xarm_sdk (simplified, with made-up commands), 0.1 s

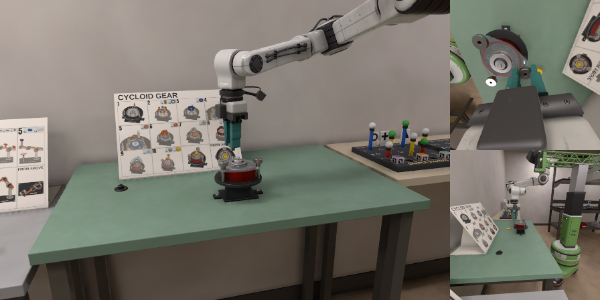R 648 315 142, 0 -1 -100, 97 23 0, 25. Base. Camera -262 557 389, 93 -22 -28, -24 -97 -1
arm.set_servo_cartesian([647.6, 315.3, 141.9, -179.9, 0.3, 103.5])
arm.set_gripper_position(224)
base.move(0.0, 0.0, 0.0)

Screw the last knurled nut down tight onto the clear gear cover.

arm.set_servo_cartesian([647.1, 316.1, 131.5, -179.9, 0.4, 103.9])
arm.set_gripper_position(0)
base.move(0.0, -0.2, 0.0)
